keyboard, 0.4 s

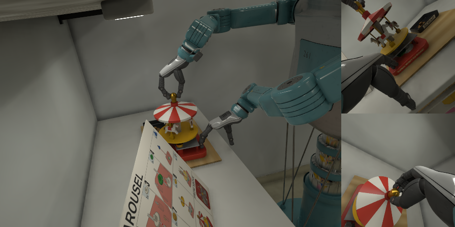R -29 298 760, 0 100 -1, -98 0 21, 19, tips 13 29 124, 23 63 125, 7 62 125. L 112 502 730, -16 99 -3, 97 16 15, 96, tips 15 12 123, 24 -106 124, 7 -106 125. Base. Camera 1338, -6 44 90, 99 13 0

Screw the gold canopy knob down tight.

R> d1 e25 x15 index 1 1 0 middle -1 1 1 L> x1
